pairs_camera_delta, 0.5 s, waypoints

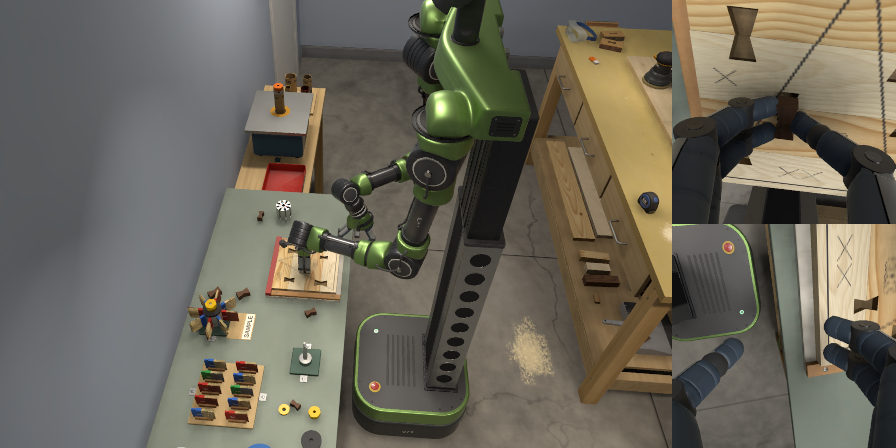R 62 76 1962, -17 75 63, -98 -18 -5, 62, tips 0 -41 146, 12 38 146, -12 38 146. L -103 147 1936, -1 73 69, 7 -68 73, 7, tips 0 12 145, 12 -12 146, -12 -13 146. Base. Camera 1575, 1 -68 -73

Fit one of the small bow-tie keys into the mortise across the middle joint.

R: position x=+0 y=+0 z=+1 grip=-1 thumb thumb_x=+0 thumb_y=+1 thumb_z=-1 middle middle_x=+0 middle_y=+0 middle_z=+0 | L: position x=+0 y=+5 z=+6 rotation rx=-0.1 ry=-0.3 rz=-0.4 grip=-7 thumb thumb_x=+0 thumb_y=-8 thumb_z=-3 index index_x=+0 index_y=+7 index_z=-2 middle middle_x=+0 middle_y=+7 middle_z=-3 | base forward=+0 left=+1 turn_left=+0.0
